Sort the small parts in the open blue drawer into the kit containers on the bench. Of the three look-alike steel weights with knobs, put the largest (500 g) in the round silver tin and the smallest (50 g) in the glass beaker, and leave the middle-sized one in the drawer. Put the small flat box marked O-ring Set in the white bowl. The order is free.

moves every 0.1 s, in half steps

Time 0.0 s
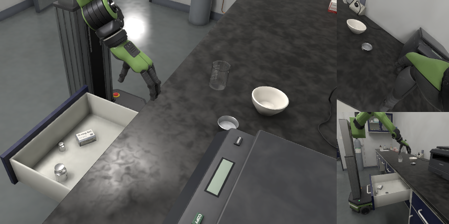C542 R486640434500600500589500455096t515488623i521606624m504606625r487607622e426542480

hold
Rm500498500
Ri498500500m500481499r500489501
Ri496500500m500456485r500458494
Ri495500500m502445462r502437467
Rm502460456r503450448
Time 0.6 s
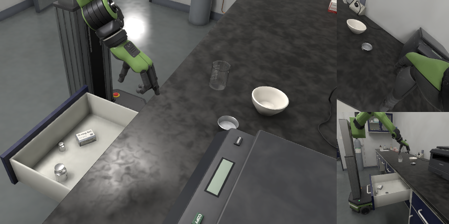C542 R486640434500600500589500455076t515488623i517605624m505552599r488550602e426542480

Ri498500500r502479458
Rr501496480
Rm500499494r500499493
Rt500501500i500499500m500500495r500500495
R492504500500502500500t500509501i500491501r500501496
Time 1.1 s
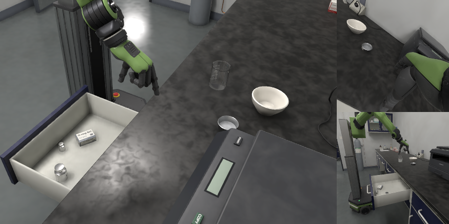C542 R486640434500600500589500455070t515489623i515604624m506544575r490540567e426542480

R480510497502504498500t500513501i500489501
R462516494504508496500t500515501i500485501
R447524489506512494500t500513500i500486500
R431532488508514492500t500513500i500487500
R417538487511516491500t500504500i500498500
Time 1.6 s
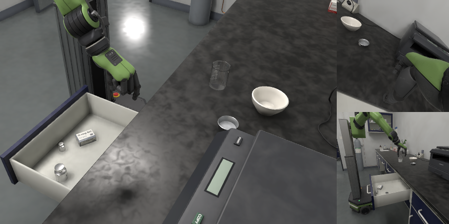C542 R473646432505600505585499447038t515510624i516582625m506544574r490540566e417547480

R409542487511518489500t500512500i500490500m500500499r500500498
R403546488509518486500t500503500i500496500m501500500r500499500
R400546490509520486500t500503500r500500501
R398546490509522488500t500506499i500492499r500500501
R398544492509522488500t501517497i501482497m500500497r500500497
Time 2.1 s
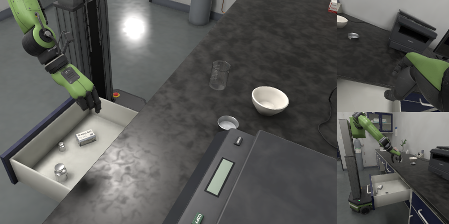C542 R448658428517598512574495432025t515519624i515573625m507544574r490540566e397563485

R398544494507522488500t500504500i500497500m499500500r500500499
R402542498507522488500t499494501i499509501r500500501
R408538499507520490500m500500502r500500502
R418534501505518490500
R428530502502516492500
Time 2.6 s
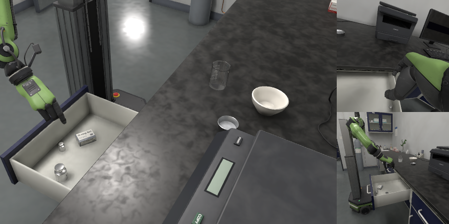C542 R425667428529595513560492420029t514516625i515578625m506543574r490540566e385577493

R440524502502514494500
R452518501502512494500
R470512500500510496500
hold
R498500500
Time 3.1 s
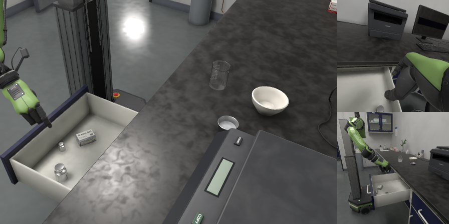C542 R417671428534594511553491416030t514516625i515578625m506544574r490540566e382583497

hold
hold
R500502500
R500512502e500512500
R502524502e500524500
R502536500e500536500
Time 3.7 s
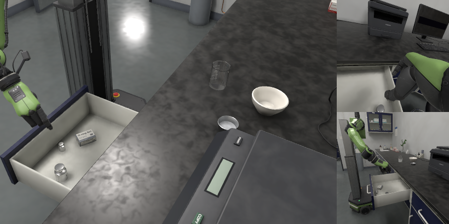C542 R417674428533594511553491416030t514516625i515578625m506544574r490540566e382586497

R500546498e500544500
R500556498e498552504
R500556498e498552504
R500552498e500550502
R500548498e500546500
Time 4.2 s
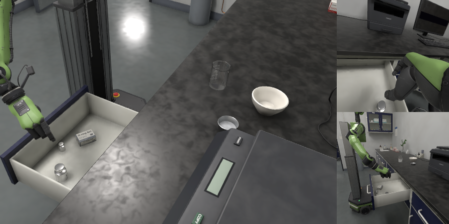C542 R417687428533594510552490415030t514516625i515578625m506544574r490540566e382598498

R500550498e500548500
R500548498e500546500
R500548498e500546500
R500550498e500546500
R500548498502498500500e500546500
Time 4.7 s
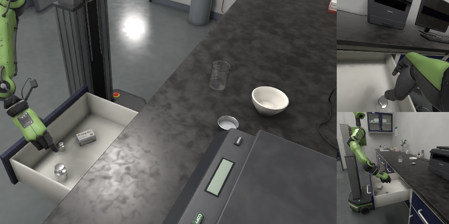C542 R417700428533594510552491415030t514516625i515578625m506544574r490540566e382611498

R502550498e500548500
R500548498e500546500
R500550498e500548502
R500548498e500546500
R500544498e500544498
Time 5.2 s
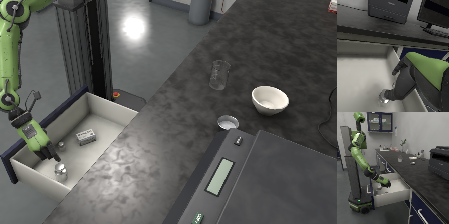C542 R417712428533594510553491415030t514516625i515578625m506544574r490540566e382623498

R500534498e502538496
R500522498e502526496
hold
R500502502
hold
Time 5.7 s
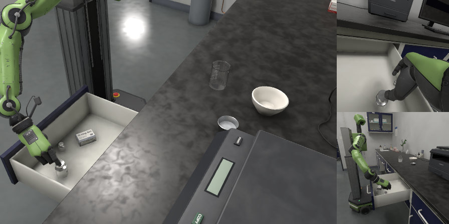C542 R417716428533594511553491416030t514516625i515578625m506544574r490540566e382629497

hold
hold
R500500504500496500500
R500500508500492502500
R499500514498486504500
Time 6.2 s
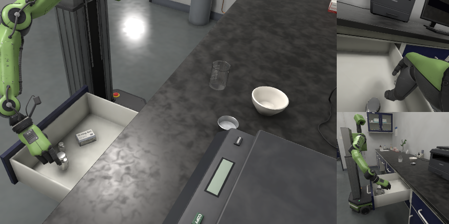C542 R416716429532594512556491418030t514516625i515578625m506544574r490540566e382628497

R501498520498480504500
R499498524498476504500
R498500526498474506500
R499502524496476506500
R501502522496480504500
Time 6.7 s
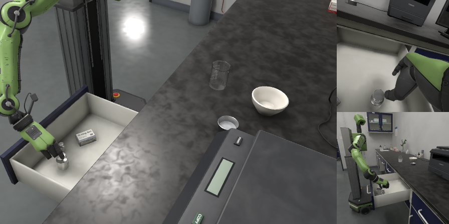C542 R416716435525596515572492431030t514516625i515578625m506544574r490540566e382626497

R501504516498484502500
R499504512498490502500
R500504508498494502500
hold
hold
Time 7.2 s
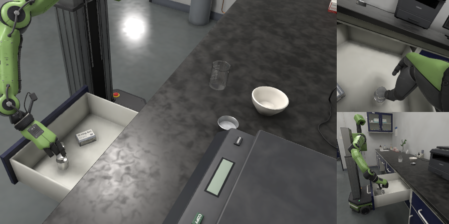C542 R416717437523596515577492436030t514516625i515578625m506544574r490540566e382626497

hold
R500498504500498500500
R500496508502494502500
R499494512502492502500
R499496514504490504500
R499500516502492504500
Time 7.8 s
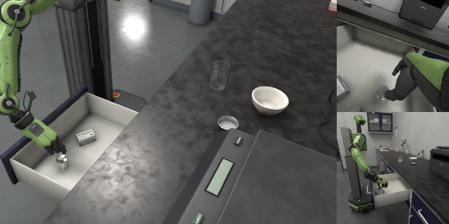C542 R415717439520596518581495441030t514516625i515578625m506544574r490540566e382625496

R499502516502492502500
R499502510
hold
hold
R500508500502506500500
R500518500502514502500
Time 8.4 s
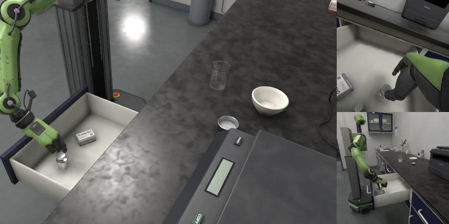C542 R415718441519596519581495442030t514516625i515578625m506544574r490540566e382624496

R500528500500520502500
R500532502500526500500
R498536502500528500500
R500536502500528500500
R500534502500526502500
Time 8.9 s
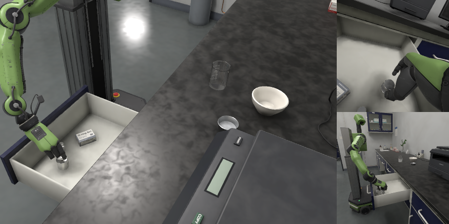C542 R415726441522596515567496426030t514516625i515578625m506544574r490540566e379629500

R500528502500524500500
R500522500498520500500
R500518500498516500500t500505500i500496500
R500514500500512500500t500506500i500495500
R500510502500510500500i500495500
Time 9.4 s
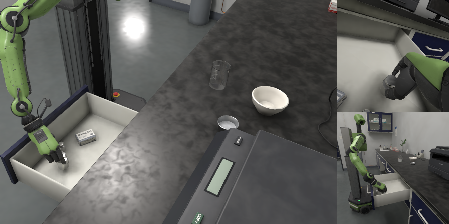C542 R415732441524596511554496416025t515519625i515575625m506544574r490540566e378634503

Rt500505500i500495500
Rt500504500i500495500
R500500500t500505500i500495500
Rt500505500i500495500
Rt500505500i500495500
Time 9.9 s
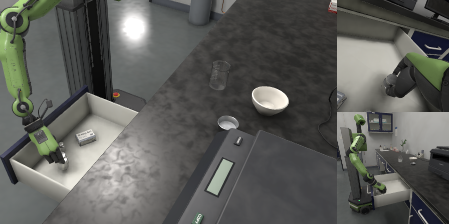C542 R415732441524596510552496414016t515525625i515568625m506543574r490540566e377634503

Rt500506500i500495500
Rt500506500i500499500
R500500500t500507499
Rt500509498i501491498r500500499
Rt502521493i504478493m500500497r500500497
Rt503532487i506467486
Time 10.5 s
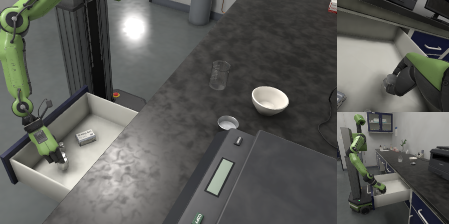C542 R415732441524596510552496414011t515529625i516566626m507544573r490540564e377634503

R500494500500494500500m500500497r500500497
R500486502500488500500t503533486i505467485m500500497r500500497
R500474500500480500500t503530488i506470487m500500497
R506466498500476500500t503533486i506467485m500500497r500500497
R524454497504478502500t504534485i507465484m500500497r500501497
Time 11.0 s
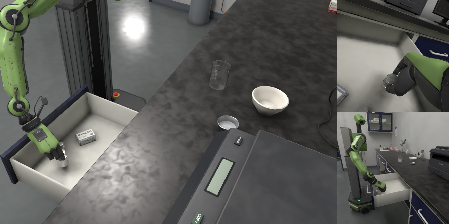C542 R415728441522596514563497423011t515529625i515567626m507544568r490540560e378631501

R546452497508484504500m500500497
R572468498510502509500m500500497r500501498
R586488503505522510500m500500497r500501498
R590494509501532510500
R581492515495532510500
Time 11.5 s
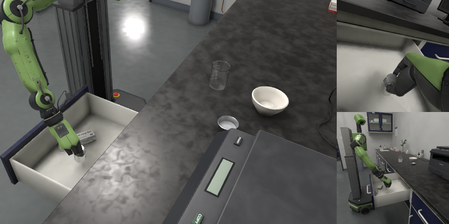C542 R434722443517597516554505416011t516529625i515567626m507544564r490542557e385619493

R571490520489528509500m500501499r500501499
R565484526486526507500
R558478532484526505500
R554470537482526503500e510494493
R548462541482524501500e504502496
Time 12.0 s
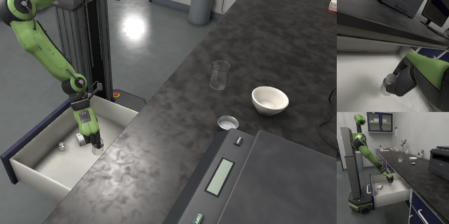C542 R449717450514599499533495406011t516529625i515567626m507545563r490543556e389615489

R543454545480524499500e500508502
R537444548480524499500e496514504
R535436550480524497500e489528509
R535426552480524497500e485542517
R537418552482522497500e482564525
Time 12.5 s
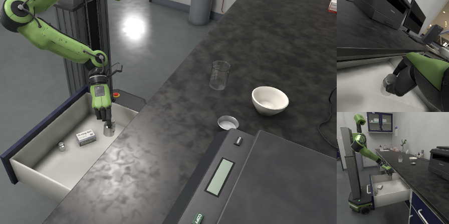C542 R459701462514597479511477403011t516529625i515567626m507545563r490543556e387620492

R541408551484520495500e486580529
R543404547488518495500
R550402539490512493500
R558404532494508494500
R569412522500504492500
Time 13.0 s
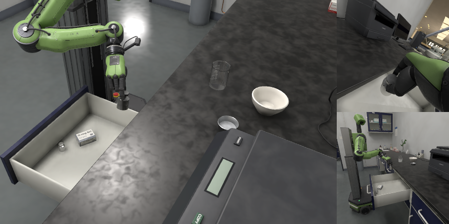C542 R472678472515594470498470405011t516529625i515566626m507545563r490543556e389644500

R581422511505500490500
R593434493507496490500
R599444482509492490500
R604456474511490491500
R606464470512488493500
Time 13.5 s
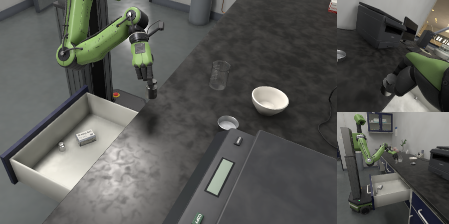C542 R497664470523595479501479402011t516529625i515567626m507545563r490543556e421666506

R608472466512488495500
R608476462512488495500
R607480460514488497500
R607484458514486499500
R609490456514484501500
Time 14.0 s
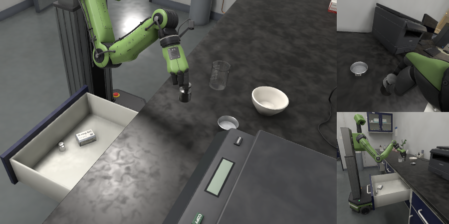C542 R522660462525597494511491401011t516529625i515567626m507545563r490543556e453664508

R609494456512484501500
R607498456510484501500
R603502458508484500500
R592508461504484498500
R580510467502486496500
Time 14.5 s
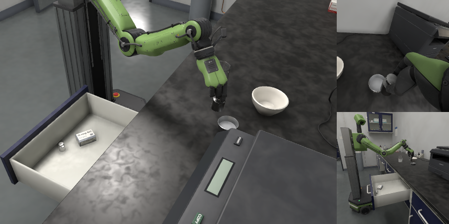C542 R552662452523597508528501404011t516529625i515567626m507545563r490543556e477649509

R562516474500488496500
R547522479498492496500
R527528486498496496500
R511528491
R500518494498500498500
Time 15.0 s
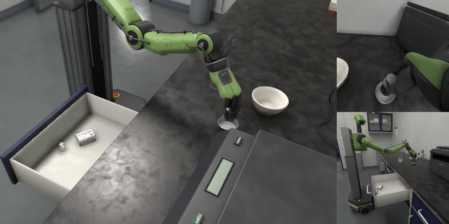C542 R561669448524597509533501406011t516529625i515567626m507545563r490543556e483642509

R498506498
hold
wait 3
R498494500
hold
hold
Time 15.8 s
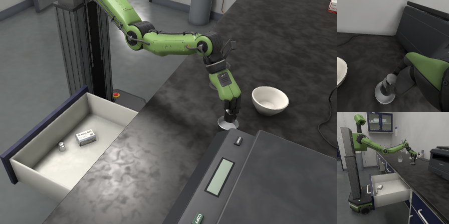C542 R561669448524597509533500406011t516529625i515567626m507545563r490543556e483642509

R500494502
hold
R500498502
R498510502
R498526502
R498534502
R500532502
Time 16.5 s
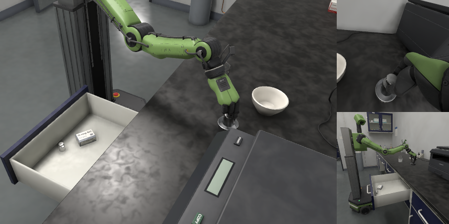C542 R561674448524597509533500406011t516529625i515567626m507545563r490543556e482644510

R500524502
R500518502t502532486
R500510502t501523491i504475490m500500502r500499502
R500504502t500504498i502494498m500500504r500498506
Rt499490500i500508500m500498508r500497507
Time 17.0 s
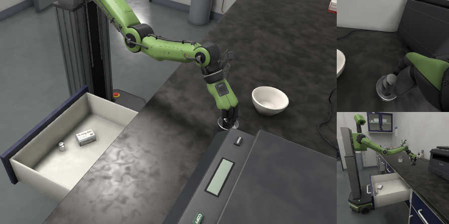C542 R561679448525597509533500406012t516528624i515567625m507544566r490541560e482645511

Rt499488500i500511500m499499509r500498507
Rt499487500i500512500r500500505
Rt500494500i500505500m500500502
Rt500499500i500500499m500500501
Ri500499500m500500501
Ri500499500
hold
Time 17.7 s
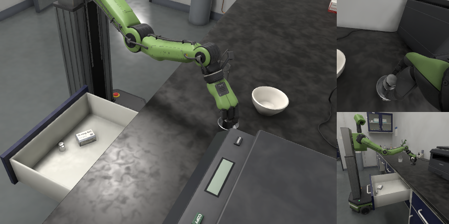C542 R561679448525597509533500406028t515517624i515577625m506543574r490540566e482645511

hold
hold
R500502500
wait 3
R500484500
R500468500t500504500i500496500
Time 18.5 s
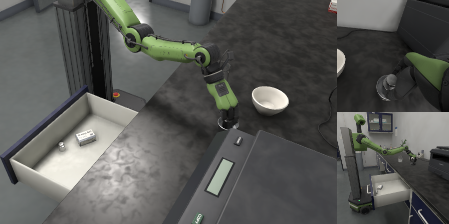C542 R561678448524597509533500406028t515517624i515576625m506543574r490540566e482645511

R498446500498500500500t500505500i500495500
R492436498494498498500t500505500i500495500
R479442489482496495500t500504500i500495500
R463464482472492494500i500497500
R451484481466492494500t501512497i501487497m500500498r500500498
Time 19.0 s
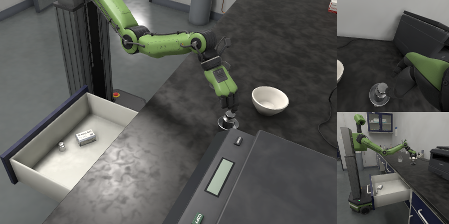C542 R558666446527596501535491407019t515523624i515570625m506543574r490540566e478648509

R445494481464492492500t500503499i500496499m500501500r500499500
R443500483462492492500t501511498i501489498m500500498r500500498
R439504480462492492500t499495502i499506502m500500501r500500501
R435508480462492492500
R431510478464490492500m500500502
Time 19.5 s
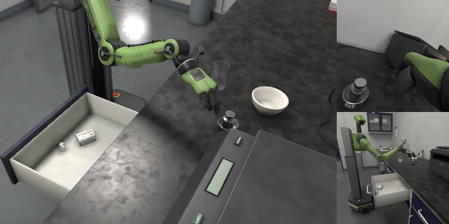C542 R542665439535589470540457419013t515527624i515566625m506543573r490540566e456662507

R425512478464488492500
R419514473464486492500
R414516471466482494500
R410516469468478498500
R408518470472474502500
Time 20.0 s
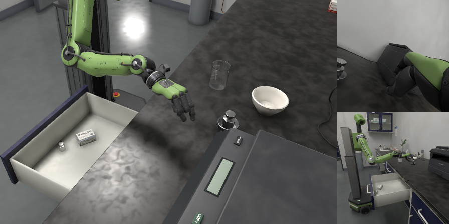C542 R524667432545575452546434440016t515525625i515568626m506543575r490540566e423662502

R408518470478470507500
R411516473483468511500
R415516475487466513500
R419514477491466515500
R419512479495466520500
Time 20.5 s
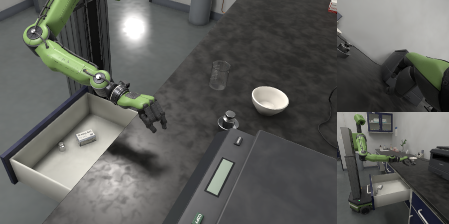C542 R501671424553571453564430467016t515525625i515568626m506543575r490540566e399641494

R421510481497468522500
R419510483499468522500
R417510487499468522500
R411510489499468524500
R402514492499468524500
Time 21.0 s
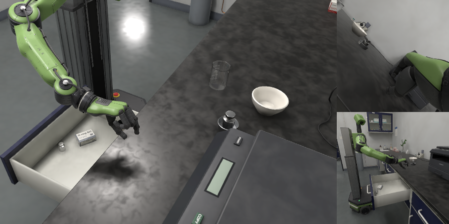C542 R480675420551579466582443490016t515525625i515568626m506543575r490540566e393622488

R396520496499472522500
R394530500497476520500
R398540504493482518500
R403554506489488515500
R411568509487494515500
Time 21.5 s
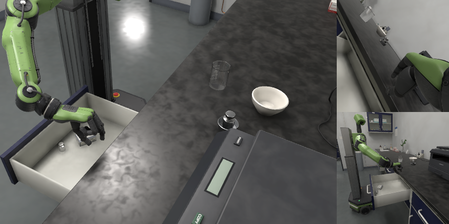C542 R451684420542586471591460512016t515525625i515568626m506543575r490540566e392619489

R423580509483500515500
R433588508479506517500
R444596507475510519500
R454596503473514518500
R462592502473516520500
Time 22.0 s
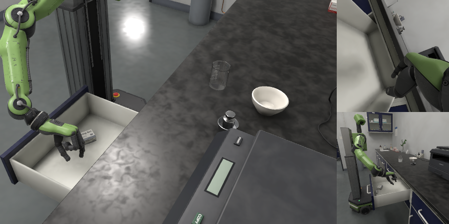C542 R434706420527584453596476513016t515525625i515568626m506543575r490540566e386629495

R470584498473518520500
R478572497479520519500
R482558493485524513500
R489542489492524508500
R493530490496522504500
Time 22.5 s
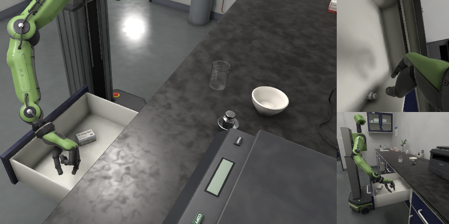C542 R427723419506577436599490497016t515525625i515568626m506543575r490540566e385641502

R496520492500518502500
R498512492500514502500
R498506496500508500500
R500502498
hold
